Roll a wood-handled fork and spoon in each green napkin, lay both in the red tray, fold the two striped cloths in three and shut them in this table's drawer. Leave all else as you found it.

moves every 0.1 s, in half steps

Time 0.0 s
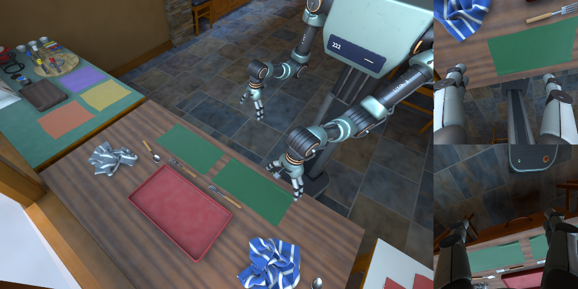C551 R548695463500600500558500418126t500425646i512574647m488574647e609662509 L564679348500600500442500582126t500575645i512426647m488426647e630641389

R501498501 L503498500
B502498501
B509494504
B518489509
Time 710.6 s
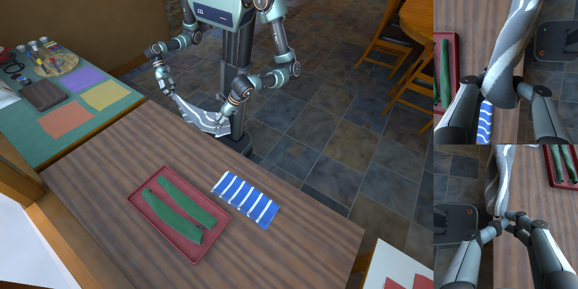C551 R440693494536576446440474424000t500497643i512506646m488503646e466656589 L507686430464593506561518577000t500505643i512493645m488492645e586647478

R486510483497500502500 L474506470494498502500
R486512483497500502500 L475508471495500504500
R486514483497500502500 L476508473495500504500
R489514486497500502500 L477508474495500504500
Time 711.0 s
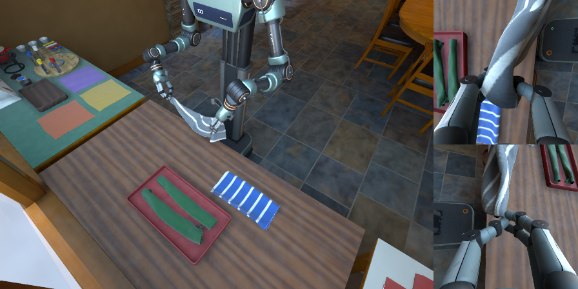C551 R436696490535576445441472425000t500497643i512506646m488503646e464657585 L502688423462593503560522577000t500505643i512493645m488492645e578649477

R489514486 L479508476495500504500
R490514487498502504500 L479510476495500504500
R492514486 L480512478495500504500
R492514486498500504500 L480512478495500504500
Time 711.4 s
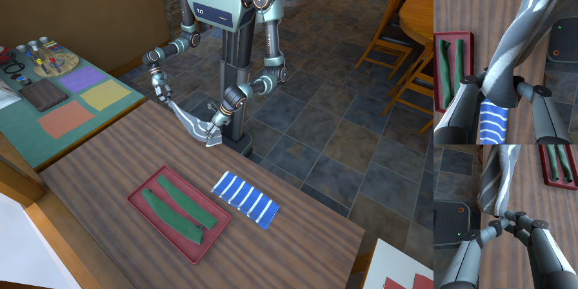C551 R434700486533576443441469425000t500497643i512506646m488503646e464657583 L496690417460592500560526576000t500505643i512493645m488492645e572651476

R490514485495500504500 L480512478495500504500
R490518487 L479512476495500504500
R490518487498502504500 L480514478494500502500
R490516487498500504500 L480516478494498502500
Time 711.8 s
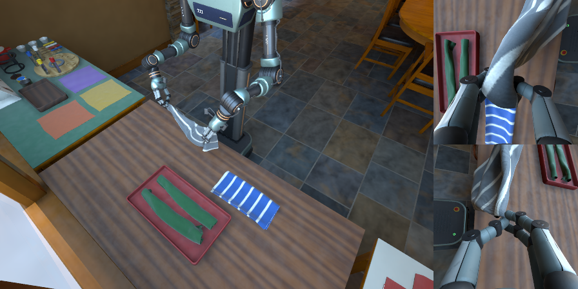C551 R432703483531575442441467426000t500497643i512506646m488503646e463657580 L492693412458591497559530575000t500505643i512493645m488492645e567652475

R492516486497500505500 L480516478495498504500
R492518486 L481516476495500504500
R492518486498502504500 L480516478495500504500
R492518486498502504500 L480518478495500504500
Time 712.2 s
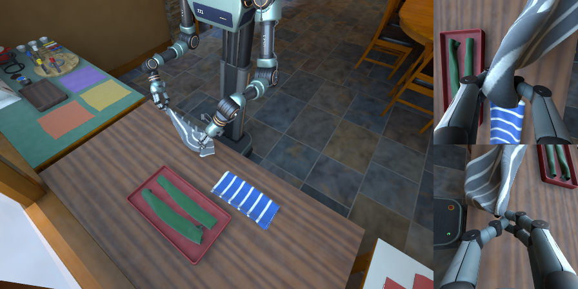C551 R430707480529575440442464427000t500497643i512506646m488503646e462657577 L488697407456590494558533574000t500505643i512493645m488492645e562652473

R492518486 L479518476495500504500
R493520488497500502500 L480520478495500504500
R491520489495500504500 L478520479495500504500
R491520489497500505500 L480520478495500504500
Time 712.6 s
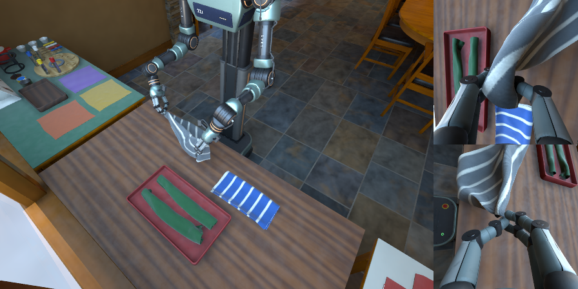C551 R428712477527574439443461428000t500497643i512506646m488503646e461657575 L483702402454588492557537573000t500505643i512493645m488492645e557652472

R492518486 L480520478495500504500
R492520486498502504500 L481520479494500502500
R492522486 L480522478494500502500
R493522488498500504500 L480522478495500504500
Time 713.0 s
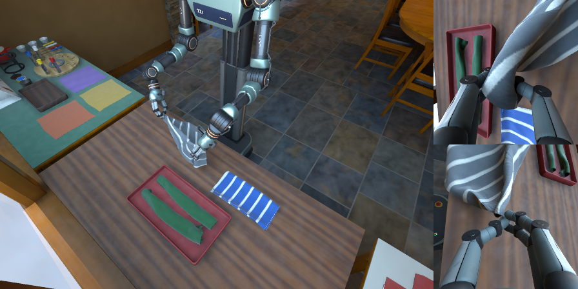C551 R426716473524574438443459429000t500497643i512506646m488503646e460657572 L479707397452587489557541572000t500505643i512493645m488492645e552651469

R493520488497500505500 L478522479495500504500
R493520488 L480520480495498504500
R495512494 L487512487
hold
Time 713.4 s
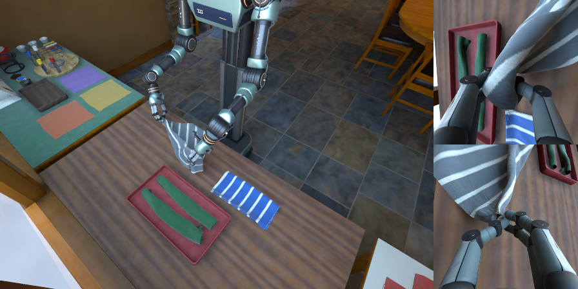C551 R425720471523574437444456429000t500497643i512506646m488503646e458657569 L475711393450586486555544571000t500505643i512493645m488492645e547649467

hold
hold
hold
hold
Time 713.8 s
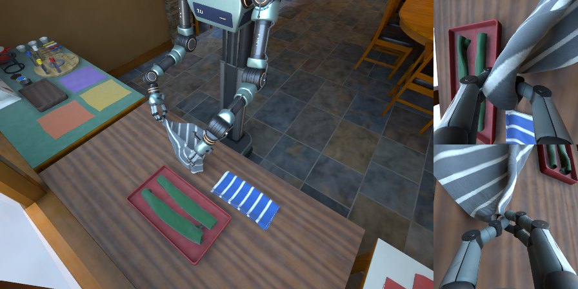C551 R425720471523574437444456429000t500497643i512506646m488503646e459657569 L475711392450585486555544571000t500505643i512493645m488492645e547649467

L500498500
R498500501 L498498501
hold
hold
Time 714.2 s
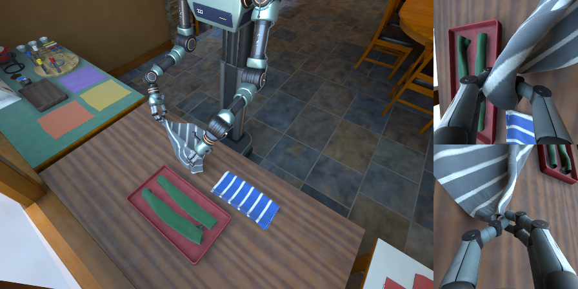C551 R424720471523574437444456429000t500497643i512506646m488503646e458657569 L475711392450585486555544571000t500505643i512493645m488492645e547649467

hold
R501498502
hold
R501498494 L501496494
R501498482 L501496479500502500500
R501498472 L501496469
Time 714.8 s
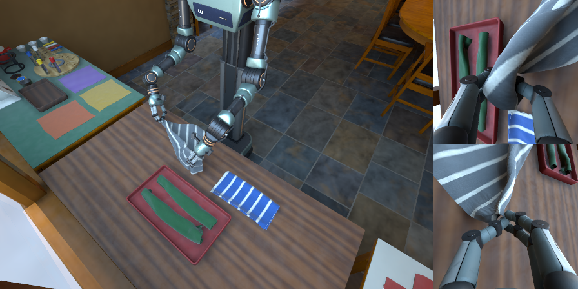C551 R424720468523574437444456429000t500497643i512506646m488503646e458657567 L475711390450585487556544571000t500505643i512493645m488492645e546648465

R499496470 L501496469
R500498474 L499496473
R498496478 L498496478
R499498483 L498496484
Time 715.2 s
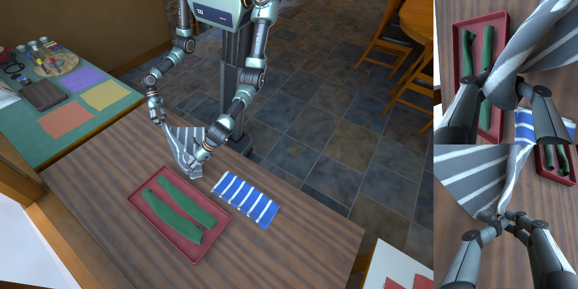C551 R424720463523574437444456429000t500497643i512506646m488503646e457656562 L474711384450585487556544571000t500505643i512493645m488492645e544645460

R497496487497500500500 L499496488
R498498491 L497496490
R498500494 L498498494
R498498497501500502500
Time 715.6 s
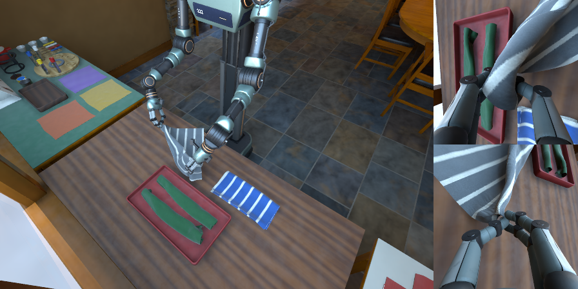C551 R424720460523573436444456430000t500497643i512506646m488503646e456656560 L474711382450586487556544571000t500505643i512493645m488492645e542643457

R498500501502502503500 L500498503
R498500504504504505500 L498500507
R498504507504504505500 L496504511499500498500
R495506509504504505500 L494508512
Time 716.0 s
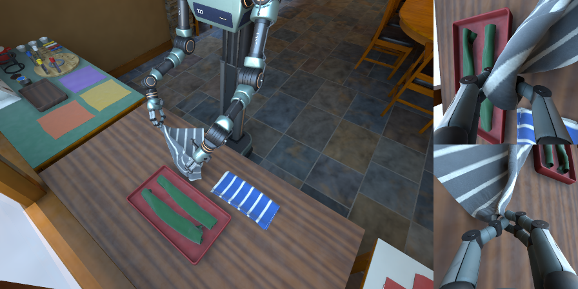C551 R423721461519576437444456430000t500497643i512506646m488503646e457656560 L473712383450586486556544570000t500505643i512493645m488492645e541644458

R493510511504504505500 L491510515
R490512513505502506500 L491512517499500498500
R488514514505502506500 L490514523
R486516518505504506500 L491514527499498498500
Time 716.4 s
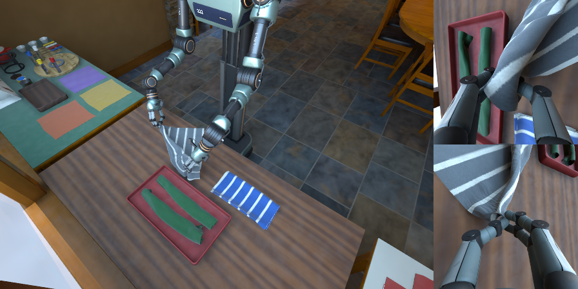C551 R420724463515578440445456429000t500497643i512506646m488503646e457656560 L471715386451586486556543570000t500505643i512493645m488492645e540645460

R488516520504504505500 L489516531
R486518524504504505500 L489516534
R485518527504504505500 L487518538499500498500
R489514521504502505500 L489514531
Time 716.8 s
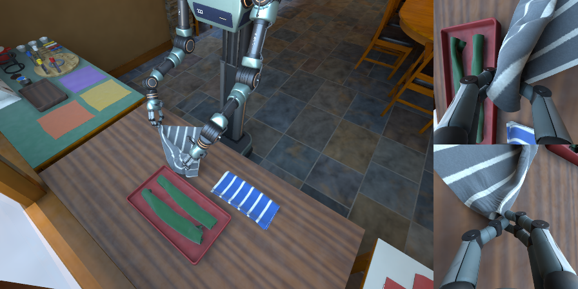C551 R417728468511580442444456430000t500497643i512506646m488503646e457656562 L468719393452586485556543570000t500505643i512493645m488492645e539648465

R493506511 L495506517
hold
hold
hold
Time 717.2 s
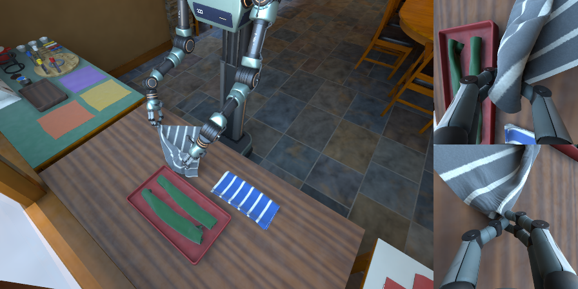C551 R417729468510581442444456429000t500497643i512506646m488503646e456656563 L468719394452586485556543570000t500505643i512493645m488492645e539648467

hold
hold
L500500503i500512495m500513495
L501504502t500491496i500508497m500508497
L501506502t500502500i500499500m500500499
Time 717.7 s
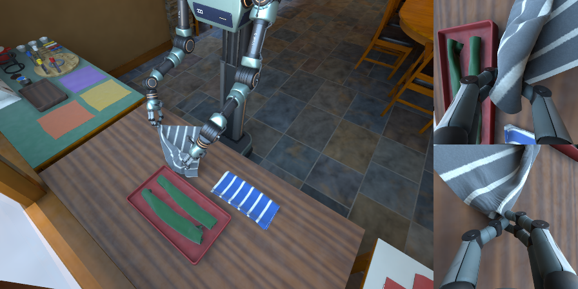C551 R417729468510581442444456429000t500497643i512506646m488503646e456656563 L468720394452586485556543570000t500505643i512493645m488493645e539648467

L501504502t500509502i500493501m500494501
L500502503t500513503i500489502m500490502
L500502503t500510503i500491502m500492502
Lt500509501i500492501m500492501
